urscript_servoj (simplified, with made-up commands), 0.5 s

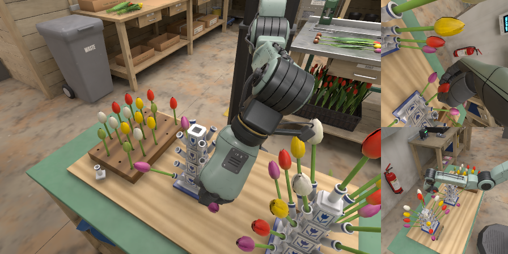R joints -11 43 59 -24 -88 -2, 753 37 1020, -33 -43 -84, 94 -3 -35, 20, tips 19 36 148, 31 74 150, 8 75 150, -14 50 72. Torso joints 785. Camera 1029 113 1431, -68 -32 -66, -41 91 -2
servoj([-0.1886, 0.7527, 1.0311, -0.4231, -1.5336, -0.0355])
rq_move(211)
set_thumb([0.019, 0.036, 0.148])
set_index([0.031, 0.074, 0.150])
set_middle([0.008, 0.075, 0.150])
set_ring([-0.014, 0.050, 0.072])
set_torso([0.785])

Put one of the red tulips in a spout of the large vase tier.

servoj([-0.1874, 0.7516, 1.0306, -0.4231, -1.5331, -0.0361])
rq_move(196)
set_thumb([0.019, 0.031, 0.149])
set_index([0.031, 0.078, 0.150])
set_middle([0.008, 0.079, 0.149])
set_ring([-0.014, 0.050, 0.073])
